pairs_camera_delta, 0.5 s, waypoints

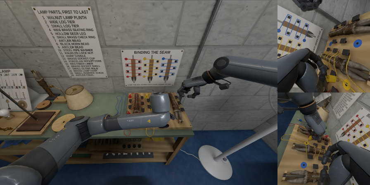R 271 24 537, 0 76 64, -90 -29 34, 4, tips 18 32 107, 25 60 109, 6 44 75, -13 40 67. L 82 80 582, -33 52 79, -46 64 -62, 0, tips 16 -40 107, 24 -50 109, 6 -45 63, -14 -43 56. Base. Head 0 40. Camera 1286, 0 -77 -64

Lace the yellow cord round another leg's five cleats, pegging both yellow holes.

R: position x=+0 y=+0 z=+0 grip=+1 thumb thumb_x=+0 thumb_y=+0 thumb_z=+0 index index_x=+0 index_y=+0 index_z=+0 middle middle_x=+0 middle_y=-1 middle_z=+1 ring ring_x=+0 ring_y=+0 ring_z=+0 | L: position x=+0 y=+5 z=+3 rotation rx=+0.0 ry=+0.1 rz=-0.1 thumb thumb_x=+2 thumb_y=-7 thumb_z=-3 index index_x=-1 index_y=+7 index_z=-5 middle middle_x=+0 middle_y=+0 middle_z=+0 ring ring_x=+0 ring_y=+0 ring_z=+0 | base forward=+0 left=+0 turn_left=+0.0
